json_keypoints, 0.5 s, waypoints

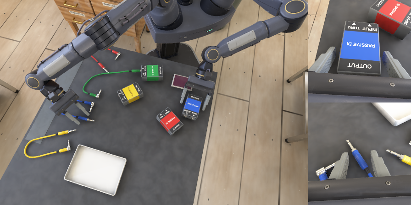R 419 -680 16, 69 38 -62, 48 -88 0, 42. L 529 -201 22, 62 -51 -60, -64 -77 0, 90. Camera 726 -466 766, -33 13 -93, 35 94 1
{"right": {"points": [336.7, -725.2, 90.8, 404.2, -653.1, 16.0, 434.0, -707.3, 16.1]}, "left": {"points": [455.6, -139.5, 94.5, 494.4, -243.0, 22.3, 564.5, -158.4, 22.3]}}

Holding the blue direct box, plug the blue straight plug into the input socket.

{"right": {"points": [336.0, -724.7, 90.8, 414.0, -671.1, 16.3, 423.6, -688.7, 16.4]}, "left": {"points": [456.3, -139.2, 94.9, 510.3, -224.0, 22.4, 549.7, -176.5, 22.4]}}
